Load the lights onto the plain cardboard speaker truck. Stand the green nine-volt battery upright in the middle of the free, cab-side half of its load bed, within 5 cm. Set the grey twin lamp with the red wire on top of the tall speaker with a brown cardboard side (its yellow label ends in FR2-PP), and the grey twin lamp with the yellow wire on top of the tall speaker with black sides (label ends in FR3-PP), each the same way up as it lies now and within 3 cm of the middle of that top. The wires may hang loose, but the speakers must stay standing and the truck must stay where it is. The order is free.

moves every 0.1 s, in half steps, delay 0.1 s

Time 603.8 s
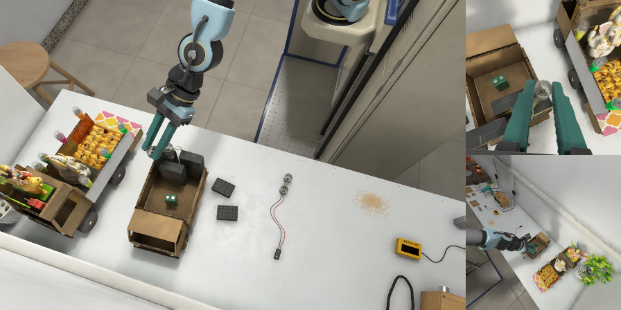C566 R455661322452573452427497568021e521553407

hold
hold
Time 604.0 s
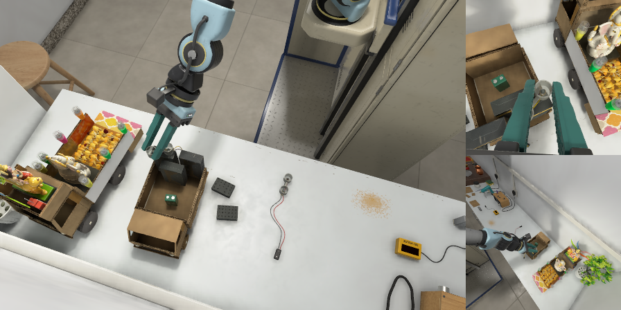C566 R455661322452573452427497568031e521553407

hold
hold
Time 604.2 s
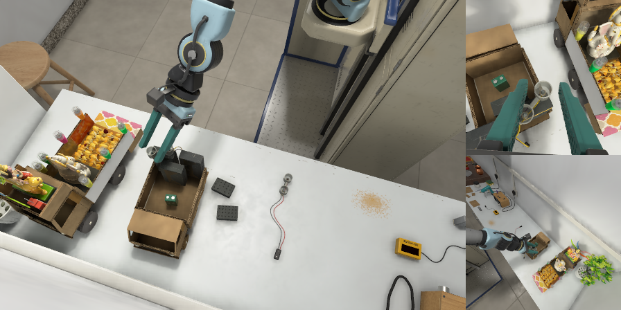C566 R455661322452573452427497568044e521553407

hold
R504490504
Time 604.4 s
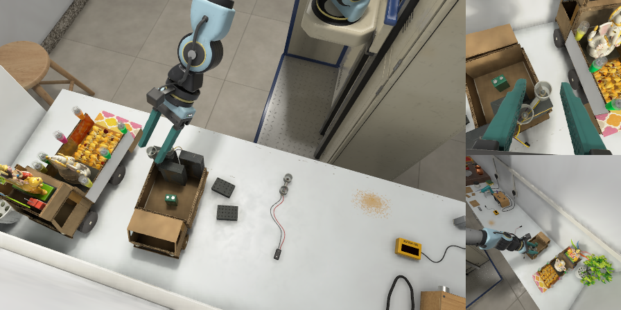C566 R455661322452573452427497568044e521553407

R506476506
R510464510
